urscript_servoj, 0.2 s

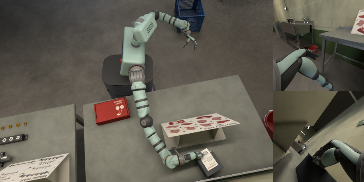R joints 17 68 23 33 -46 75 60, 488 -721 881, 83 12 -54, 54 8 84, 0, tips 13 34 103, 18 43 106, 3 45 105. L joints 43 65 -32 98 119 -51 25, 544 198 808, -23 -66 -71, -94 33 0, 81, tips 13 10 103, 18 -89 104, 3 -90 105. Torso joints 149. Base. Camera 189 -842 2096, -9 43 -90, 100 1 -9
servoj([0.3021, 1.1820, 0.4032, 0.5705, -0.8030, 1.3105, 1.0414]) # right
rq_move(255) # right
set_thumb([0.013, 0.034, 0.103]) # right
set_index([0.018, 0.043, 0.106]) # right
set_middle([0.003, 0.045, 0.105]) # right
servoj([0.7421, 1.1379, -0.5625, 1.7025, 2.0760, -0.8863, 0.4415]) # left
rq_move(0) # left
set_thumb([0.013, 0.010, 0.103]) # left
set_index([0.018, -0.089, 0.104]) # left
set_middle([0.003, -0.090, 0.105]) # left
set_torso([0.149])
set_base([0.000, 0.000, 0.0000])

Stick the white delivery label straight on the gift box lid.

servoj([0.3113, 1.1821, 0.3981, 0.5547, -0.8049, 1.3208, 1.0410]) # right
set_thumb([0.015, 0.047, 0.097]) # right
set_index([0.017, 0.031, 0.100]) # right
set_middle([0.004, 0.037, 0.101]) # right
servoj([0.7435, 1.1386, -0.5632, 1.7043, 2.0743, -0.8859, 0.4443]) # left
set_base([0.000, 0.000, -0.0002])
